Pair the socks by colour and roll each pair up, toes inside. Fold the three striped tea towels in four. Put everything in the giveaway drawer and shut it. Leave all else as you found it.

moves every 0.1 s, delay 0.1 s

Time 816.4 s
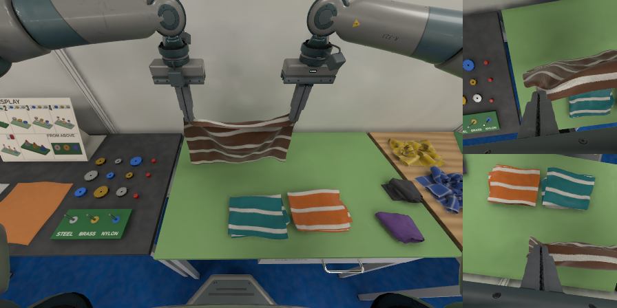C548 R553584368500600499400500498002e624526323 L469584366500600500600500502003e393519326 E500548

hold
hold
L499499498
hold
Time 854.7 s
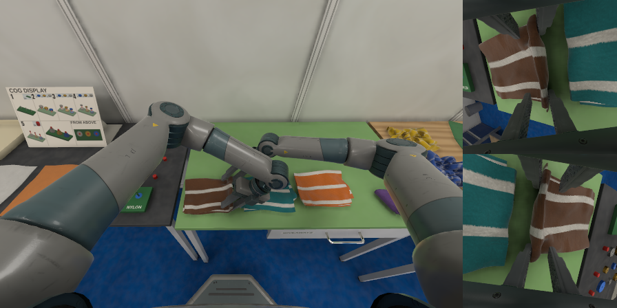C548 R497660358443582499418443498032e611586327 L497660327442582499582558501032e460569341 E500548

R507495499500500498500e503492501 L507495499500500498500
R514495499500501497500 L513495499501500497500
R518495499500500497504 L518495499501500497504
R520494499500500497500 L520494499500500496500
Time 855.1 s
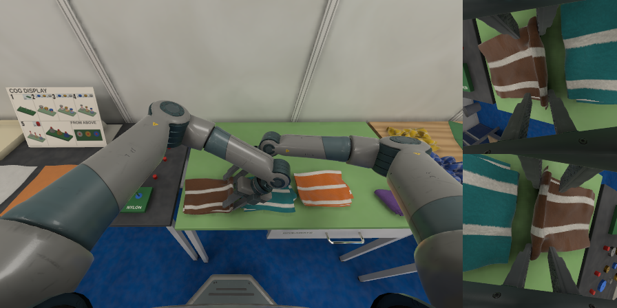C548 R500659358445583499417445499036e614584326 L501659327444583499583556501034e462569341 E500548

R519493499500500496500 L520493500500500496504
R516490500500500493500 L517491500500500493500
R512488499500500489500 L514488499500500490500
R509483500501500487500 L511483499500500487500
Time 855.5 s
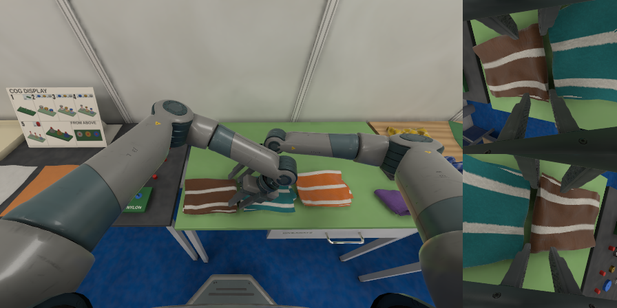C548 R506657359450586499414450499036e615580326 L506657327450587499587550501038e462567341 E500548

R508479499501500486504 L510479499500500485500e476484506
R509476499500500485500 L508477499500500485500e473483506
R511476499500500485500 L507476499500500485505
R517477499500498485500 L503477500500501485500
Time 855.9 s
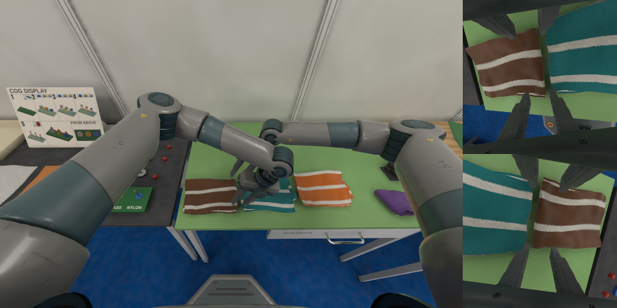C548 R509651359462592499408462499040e613573330 L510651327463593499593537501038e457564342 E500548

R524478500501496485500 L497478501500503485503
R536479500501495485500 L490479502499505486500
R546480501501494485500e509471499 L484479504499506486500
R555481501501494485500e517472494 L478481505499506486500
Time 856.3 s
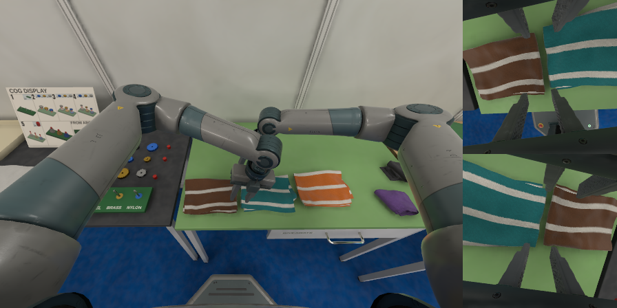C548 R519644359479598499402479494040e612562332 L508643328480598500598520497045e441558344 E500548

R560482502501494486500e520474491 L474482506499506486505
R560484501501493486500e520476490 L471485507499506486500
R559487501501493486497 L470487508499507487500
R554490500501489489497 L469490509499511491500
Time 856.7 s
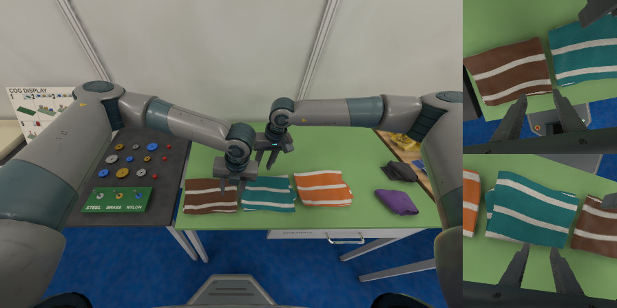C548 R538638360494600500401494486037e619553329 L500638331496600500599504490050e420556342 E500548

R549492497500484494500 L469492510499516495503
R545494495500480497500 L469494512500520498500
R543495492500479499500 L468495513500521500500e465490488
R542495489500478499500 L466496515500522500500
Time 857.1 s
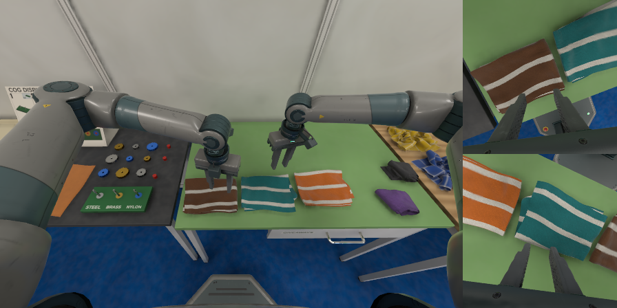C548 R553636359500600500405500468037e629551323 L490636335500600500596500471053e406554337 E500548

R540496486500478500496 L464496517500522500504
R539497484500478500500 L463498519500522500500
R538497482500478500500 L462497521500522501500
R538496481500478500500 L461497522501522501500
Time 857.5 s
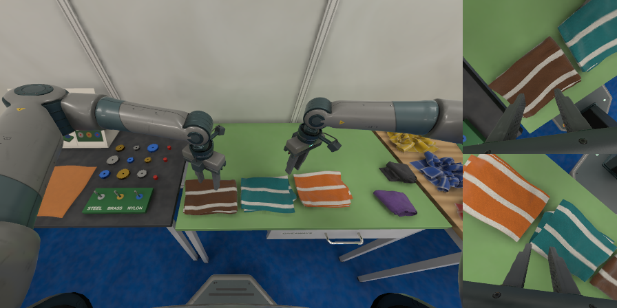C548 R566637355499600500416500446033e639551314 L479637341501600499586499449057e395554333 E500548

R537497478500478499497 L460497523501522501503
R536497477500478499500 L458497524500522500500
R533498476500479499500 L459498524500521500500
R524499482500485500500 L470499518500515500500
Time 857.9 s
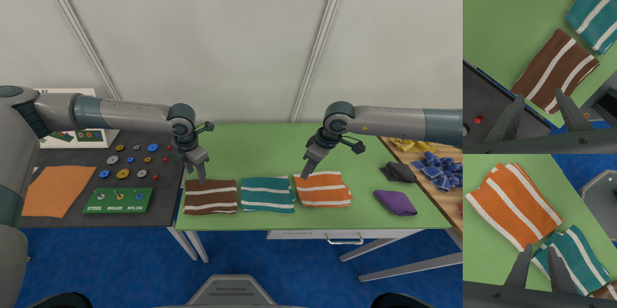C548 R577637349500600500429500429030e646551306 L468636347500600499573499432060e387552329 E500548

L483499510
hold
hold
R500499499
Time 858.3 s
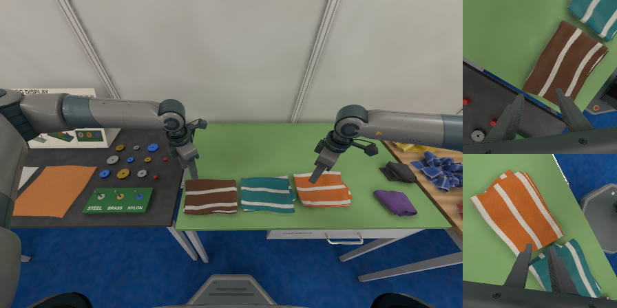C548 R582637346499600500437500422030e651551299 L462636351501600499566499425060e382552325 E500548

hold
B499500500
B491500500
B477500500
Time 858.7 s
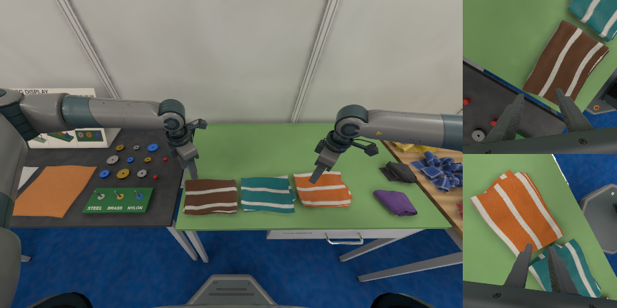C548 R582637346500600500437500422030e651551298 L462637351500600499566499425060e382552324 E500548

B461500500
B450500500
B445500500
B446500500
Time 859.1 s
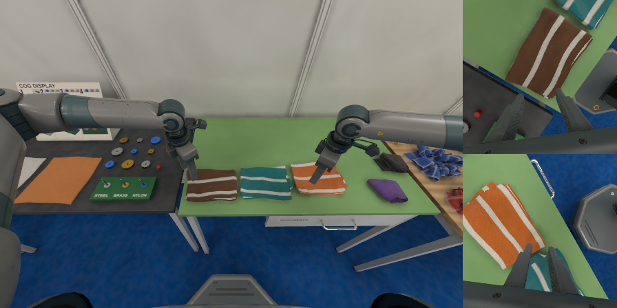C548 R582636345500600500437500422030e651551299 L462636350500600500566500425060e382552325 E500548

B454500501
B468500501
B485500500
hold
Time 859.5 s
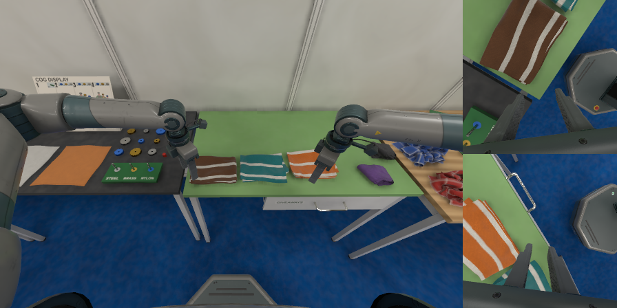C548 R582636348500600501437500422030e651551302 L462636353500600500566500425060e382552328 E500548

hold
hold
hold
hold
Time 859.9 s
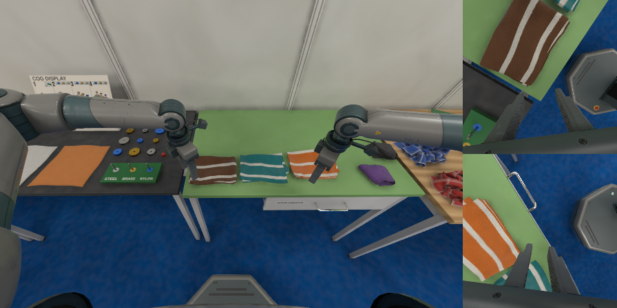C548 R582637346500600500437500422030e651551299 L462637351500600499566499425060e382552324 E500548

hold
hold
hold
hold
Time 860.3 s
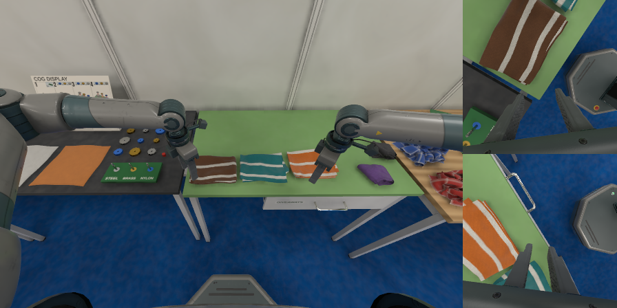C548 R582637346500600500437500422030e651551299 L462636351500600500566499425060e382552325 E500548

hold
L499499498
hold
hold
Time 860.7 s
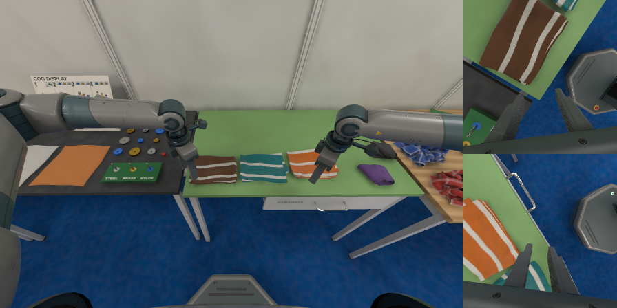C548 R582637346500600500437500422030e651551299 L462636351500600500566499425060e382552325 E500548

R510502494502495499500
R520505489505490497500
R528508484507486496500
R531510483508485496500
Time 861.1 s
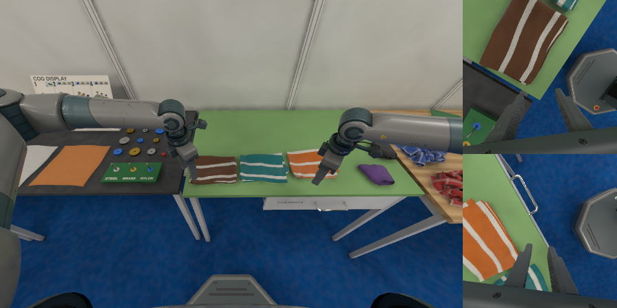C548 R587638343502600504444504418030e654552294 L462637351500600499566499425060e382552325 E500548

R531513484508485496500
R531515485508485496497
R529517485508484496500
R529518486508484495500
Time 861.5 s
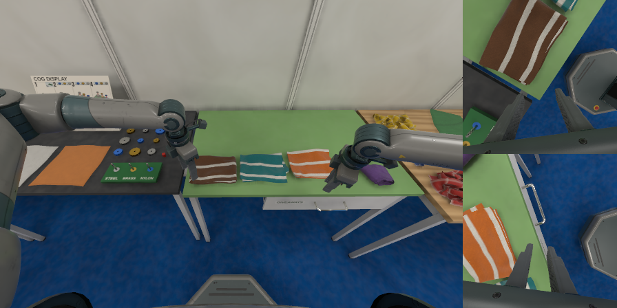C548 R595642340504599512457513411027e659553286 L462636351500600500566499425060e382552325 E500548

R527519487508484495500
R526520488508485496500
R525522489509486497500
R526525489509488498500
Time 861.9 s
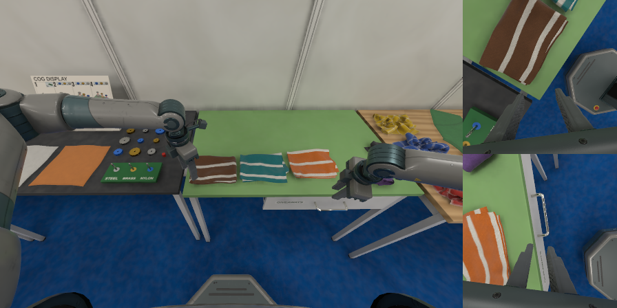C548 R605650336505597523475524406027e665556271 L462636351500600499566499425060e382552325 E500548

R526529489510490498500
R526533489510491498500
R526536490510491498500
R525538491510491499500
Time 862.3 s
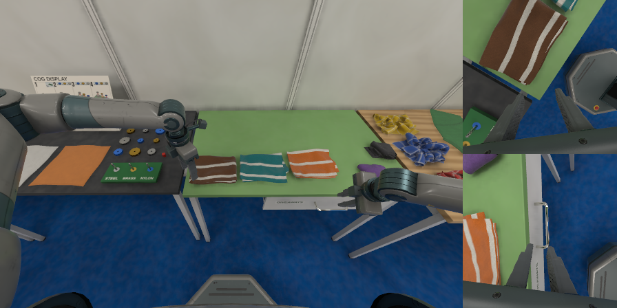C548 R614660333504594534486534407027e668558260 L462636351500600500566499425060e382552326 E500548

R522538492510491499500
R518537493510491499500
R512528494508492499500
R507518496
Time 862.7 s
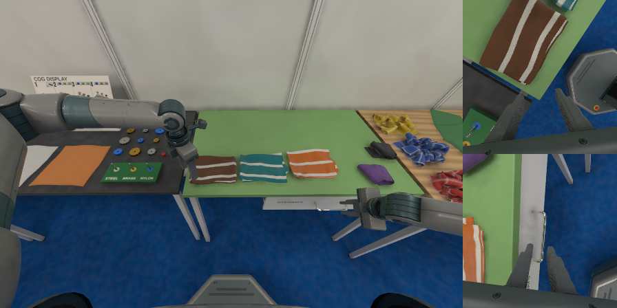C548 R620671331502590543494543410027e668560255 L462636351500600500566499425060e382552326 E500548

R503510498503497499500
R501507499503498499500
R500506499502498500500
R499506499502498500500
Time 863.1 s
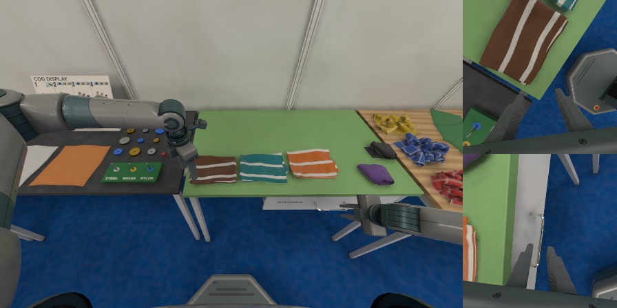C548 R621676331500588547499547412027e668561254 L462636351500600499566499425060e382552325 E500548

R498506500502498500500e499508499
R498506500502498500500e500509496
R500506499502498500500e500511492
R502505498e500511490
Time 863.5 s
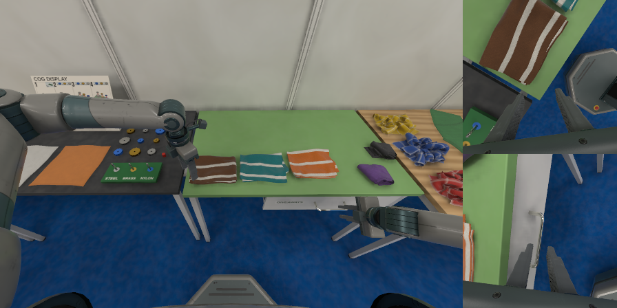C548 R621678331499587549501549413027e668564253 L462636351500600499566499425060e382552326 E500548

R503508500502499499500e499515491
R502514504e498519496
R500520508e496524502
R500524513
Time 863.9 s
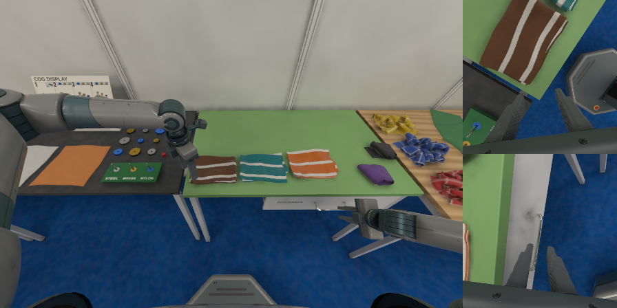C548 R622682332499587550502550413027e668569252 L462636351500600500566499425060e382552326 E500548

R499520514
R499513509
R499505504
hold
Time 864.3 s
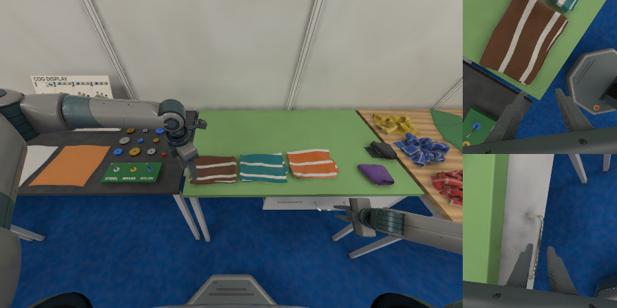C548 R622687335499587550502550413027e666574254 L462636351500600499566499425060e382552325 E500548

hold
hold
R499499500500499500500
R498500500498493499500
R497501500497487497500
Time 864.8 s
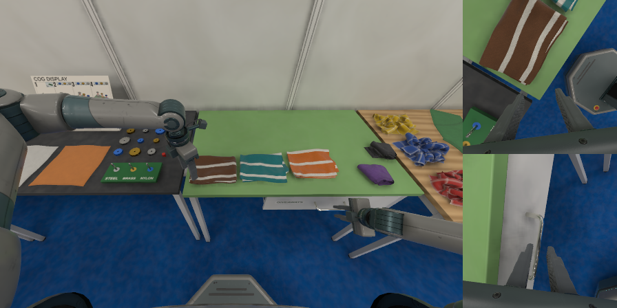C548 R622688336499587550502550413027e666574254 L462636351500600500566499425060e382552326 E500548

R498502500496482495500
R497502500495480494500
R497502500495479494500
R497503499494479494500
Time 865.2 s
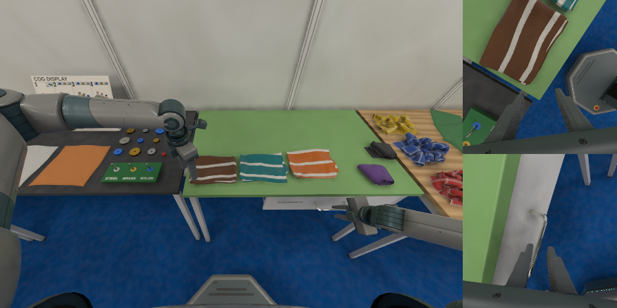C548 R621688336495589546518546413027e666574255 L462636351500600500566499425060e382552326 E500548

R497503500494479495500
R498503500494479494500
R498503500494479494500
R498503499495478494500
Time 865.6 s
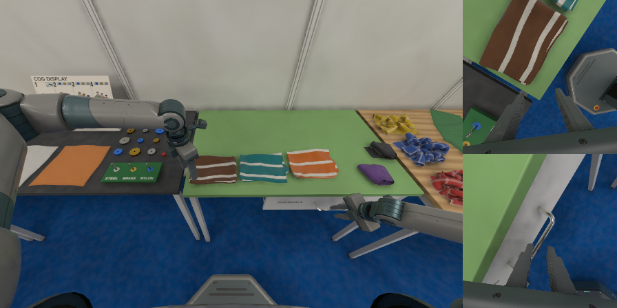C548 R621690336491592538541539417027e666573258 L462636351500600500566499425060e382552326 E500548

R499503499495478494500
R498504499494478494500
R498505499494479494500
R499499499501503501500
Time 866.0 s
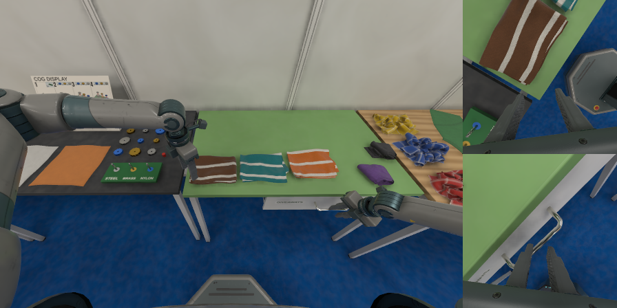C548 R621690337489595530564530429027e665573262 L462636351500600500566499425060e382552326 E500548

hold
R499499499503511503500
hold
hold
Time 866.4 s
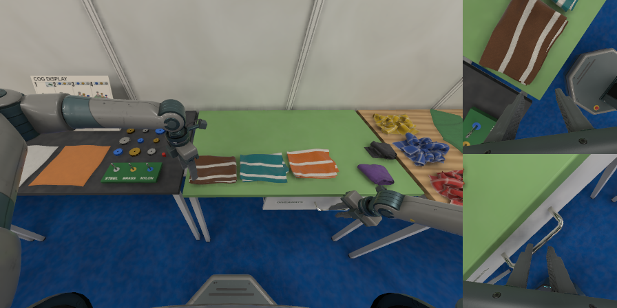C548 R621690336488594532560532427027e665573260 L462636351500600499566499425060e382552326 E500548

R499499499
hold
R499497498
R499495496
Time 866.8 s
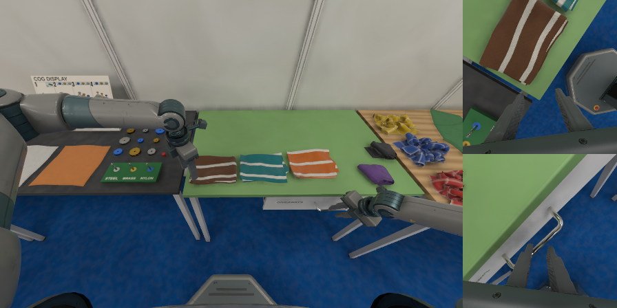C548 R621690336489594532559532426027e666573260 L462636351500600500566499425060e382552325 E500548

R500493496
R500492495
R500492495
R499492495
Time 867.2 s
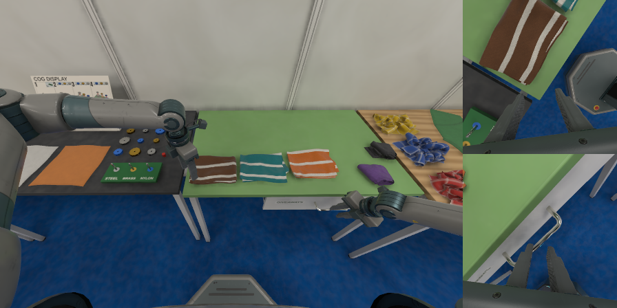C548 R621688335489594532559532426027e666571259 L462636351500600500566499425060e382552325 E500548

R499492496
R499492496
R499492496
R499492496
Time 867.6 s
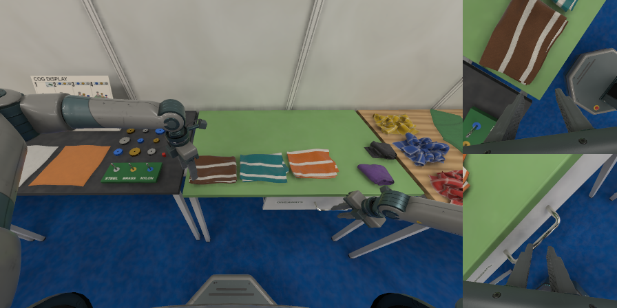C548 R621686334489594532559532426027e667570257 L462636351500600499566499425060e382552325 E500548

R499491495
R500491495
R499492495
R499492496
